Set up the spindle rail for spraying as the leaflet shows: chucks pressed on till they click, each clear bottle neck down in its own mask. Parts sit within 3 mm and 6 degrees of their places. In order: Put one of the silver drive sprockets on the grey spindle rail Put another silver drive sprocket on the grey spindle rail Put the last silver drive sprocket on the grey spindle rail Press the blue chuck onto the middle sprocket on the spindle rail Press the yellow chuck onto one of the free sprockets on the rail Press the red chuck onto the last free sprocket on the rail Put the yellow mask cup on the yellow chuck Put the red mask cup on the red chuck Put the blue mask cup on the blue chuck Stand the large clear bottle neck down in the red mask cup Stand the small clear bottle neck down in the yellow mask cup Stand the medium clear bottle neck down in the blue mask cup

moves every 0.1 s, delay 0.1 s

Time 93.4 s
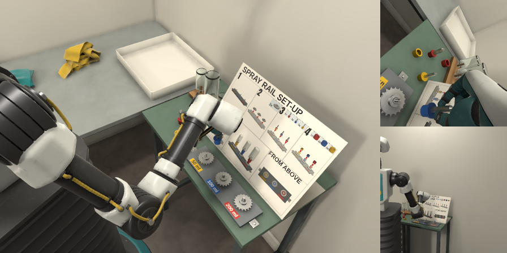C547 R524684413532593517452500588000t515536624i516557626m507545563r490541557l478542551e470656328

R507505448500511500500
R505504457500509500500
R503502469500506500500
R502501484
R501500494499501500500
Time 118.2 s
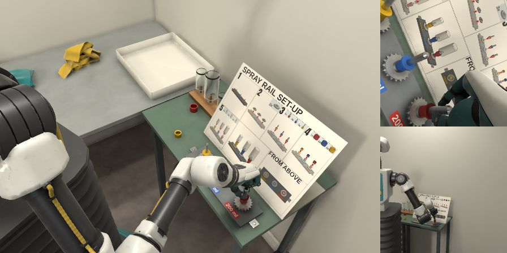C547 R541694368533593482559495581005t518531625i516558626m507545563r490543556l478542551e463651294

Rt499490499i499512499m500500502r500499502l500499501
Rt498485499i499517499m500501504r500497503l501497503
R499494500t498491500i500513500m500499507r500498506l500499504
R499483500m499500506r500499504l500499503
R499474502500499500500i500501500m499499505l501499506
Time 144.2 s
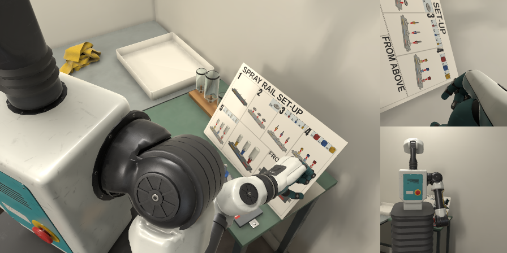C547 R572663354575566499541455579027t515518624i515576626m506543574r490540566l478539559e488655268

R506478526509493492500
R506469535513491490500
R504461542515487489500
R501454549516483487500
R497450553516479486500
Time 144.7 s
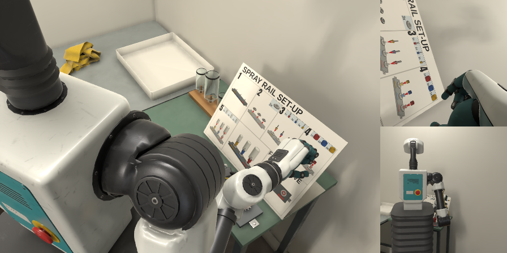C547 R574652367582555517525439575027t515518624i515576626m506543574r490540566l478539559e495657272

R491449557515476485500
R485450557513472486500
R479454556509470486500e554494519
R477461552504469488500e557490519
R476469548499469489500e556486521
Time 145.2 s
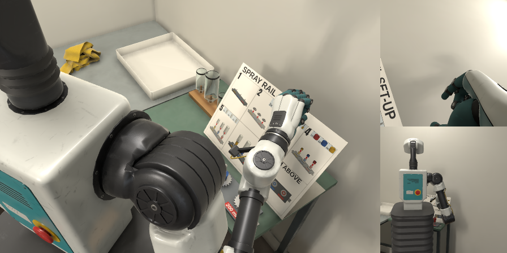C547 R570628393576528558482423561027t515518624i515576626m506543574r490540566l478539559e515658280

R479478543493471490500
R485488536488474492500
R494496529483479494500
R503501521480484496500
R513505514478490497500
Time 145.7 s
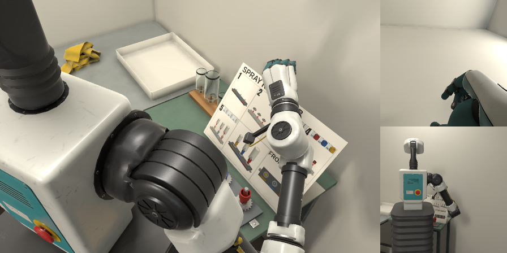C547 R562620413549528582447435554027t515518624i515576626m506543574r490540566l478539559e539651290

R520507507478495498500
R525506502479499499500
R527504498481502500500
R527502495484505500500
R524501494487506500500
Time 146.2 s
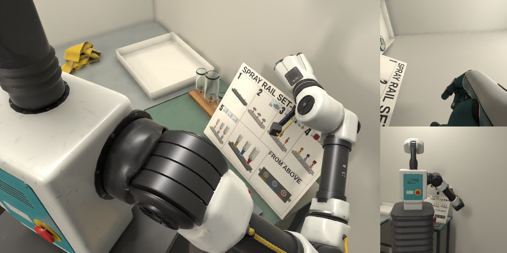C547 R571624416544553573441457568027t515518624i515576626m506543574r490540566l478539559e555639296

R518499495490505500500
R512498496494503501500
R505498498497502501500
hold
hold
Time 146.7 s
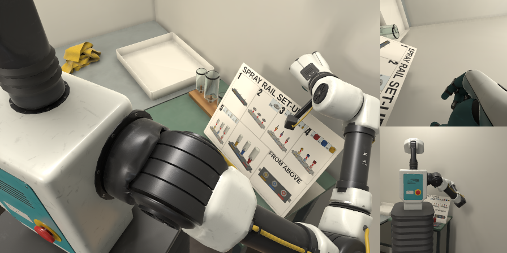C547 R580626413548563561446466577027t515518624i515576626m506543574r490540566l478539559e560633297

hold
hold
hold
R498498499
hold
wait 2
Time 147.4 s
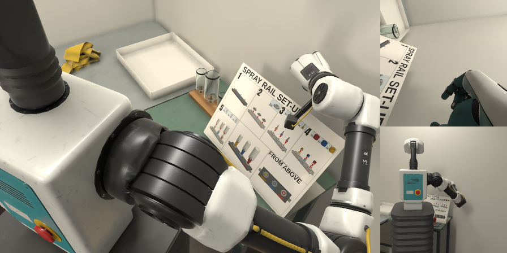C547 R580625413548563561446467578027t515518624i515576626m506543574r490540566l478539559e560633297

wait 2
R498497500e502501499
Re504502500
Re505504501
Re506505501
Re506506502
Re507507502
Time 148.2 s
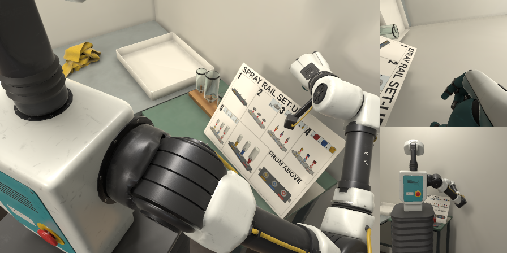C547 R580625413548563561446467578027t515518624i515576626m506543574r490540566l478539559e562635297

Re508508503
R499497500e509509504
Re509510505
Re510511505
Re510512506
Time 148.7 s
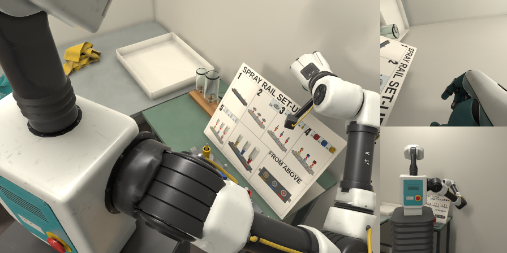C547 R580625413548563561446467578027t515518624i515576626m506543574r490540566l478539559e565639299

Re510513507
R498497500e510513508
Re510513508
Re510513508
Re509513509
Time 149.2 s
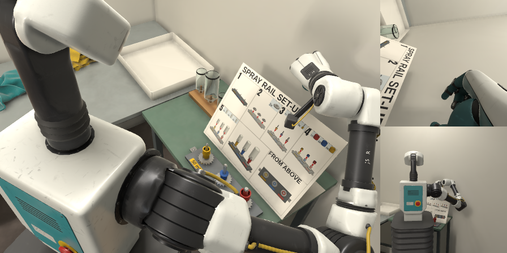C547 R580625413548563561446466578027t515518624i515576626m506543574r490540566l478539559e569646304

Re509513509
Re509513510
Re509513511
Re508514512
Re508514512
